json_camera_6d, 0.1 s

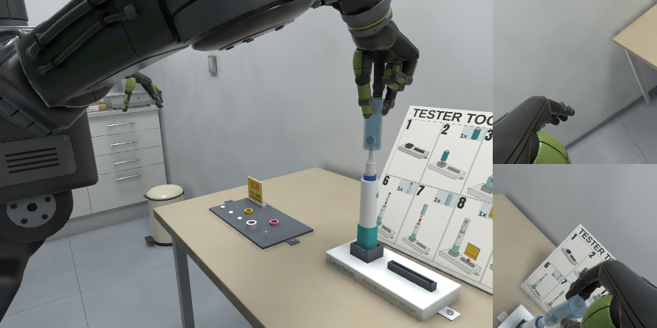R 207 -91 579, 5 95 30, 73 -24 64, 20, tips 15 28 124, 23 64 125, 5 63 125, -10 42 56, -22 42 51. L -343 -192 1180, 5 96 28, -84 19 -50, 96, tips 15 12 123, 21 -106 124, 4 -106 125, -13 -107 122, -28 -104 102. Base. Camera 379, -5 -96 -28
{"right": {"position": [0.207, -0.091, 0.579], "rotation": [-0.685, -0.186, 0.704, 0.727, -0.239, 0.644], "gripper": 0.020, "thumb": [0.015, 0.028, 0.124], "index": [0.023, 0.064, 0.125], "middle": [0.005, 0.063, 0.125], "ring": [-0.010, 0.042, 0.056], "little": [-0.022, 0.042, 0.051]}, "left": {"position": [-0.343, -0.192, 1.180], "rotation": [0.533, 0.208, -0.820, -0.844, 0.189, -0.501], "gripper": 0.096, "thumb": [0.015, 0.012, 0.123], "index": [0.021, -0.106, 0.124], "middle": [0.004, -0.106, 0.125], "ring": [-0.013, -0.107, 0.122], "little": [-0.028, -0.104, 0.102]}, "base": [0.000, 0.000, 0.000]}

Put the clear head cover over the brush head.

{"right": {"position": [0.209, -0.075, 0.583], "rotation": [-0.685, -0.186, 0.705, 0.727, -0.240, 0.643], "gripper": 0.006, "thumb": [0.017, 0.046, 0.118], "index": [0.023, 0.055, 0.123], "middle": [0.006, 0.056, 0.121], "ring": [-0.010, 0.043, 0.056], "little": [-0.021, 0.041, 0.051]}, "left": {"position": [-0.343, -0.192, 1.180], "rotation": [0.533, 0.207, -0.820, -0.844, 0.189, -0.501], "gripper": 0.096, "thumb": [0.015, 0.012, 0.123], "index": [0.021, -0.106, 0.124], "middle": [0.004, -0.106, 0.125], "ring": [-0.013, -0.107, 0.122], "little": [-0.028, -0.104, 0.102]}, "base": [0.000, 0.000, 0.000]}
